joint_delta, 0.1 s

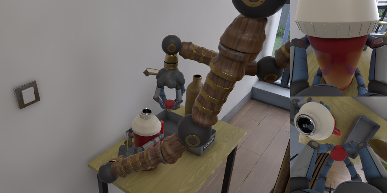R joints -13 29 -42 88 19 -109 145, 539 176 300, 0 -1 -100, 5 -100 1, 47, tips 0 -33 178, 34 0 178, 0 34 178, -33 0 178. L joints 32 10 17 45 68 -98 7, 533 300 111, 48 -86 -19, -56 -46 69, 165, tips 0 93 180, 90 -5 180, 6 -91 180, -88 6 180. Torso joints 610. Base. Camera -392 788 981, 77 -40 -50, -47 -88 -1

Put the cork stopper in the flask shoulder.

R445551512465531495542485t500529483i457500473m499458472r543499472 L501501501498501498501485t504467501i448532492m467553493r549467492 T499
